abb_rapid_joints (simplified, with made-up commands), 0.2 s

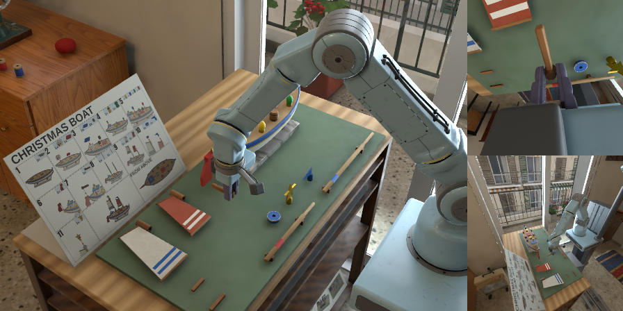R joints -23 38 -5 108 -5 38 6, 531 161 121, 2 0 -100, -2 -100 0, 15. Torso joints 574. Base. Camera -31 942 1054, 44 -62 -65, -82 -57 0
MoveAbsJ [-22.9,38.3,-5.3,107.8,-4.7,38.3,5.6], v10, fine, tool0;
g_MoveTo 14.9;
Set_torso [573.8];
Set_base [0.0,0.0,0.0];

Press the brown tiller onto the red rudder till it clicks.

MoveAbsJ [-24.0,38.9,-10.0,104.3,-1.7,42.6,14.7], v150, fine, tool0;
g_MoveTo 6.9;
